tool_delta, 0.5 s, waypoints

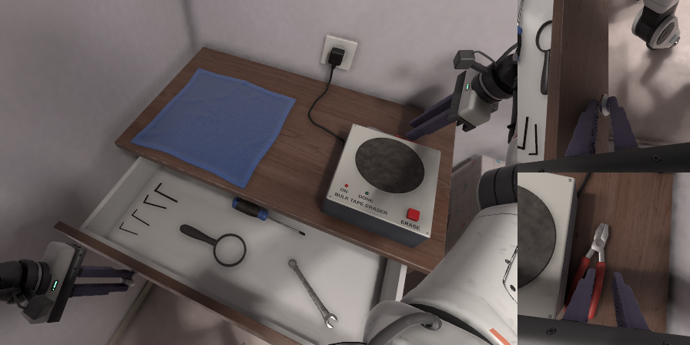R 381 511 451, -27 93 23, 44 -9 89, 27. L -298 657 132, 48 86 18, -26 33 -91, 18. Camera 718, 1 84 54, 100 -1 0

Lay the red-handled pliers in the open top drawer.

R489497535500500500500 L501499500502500500482
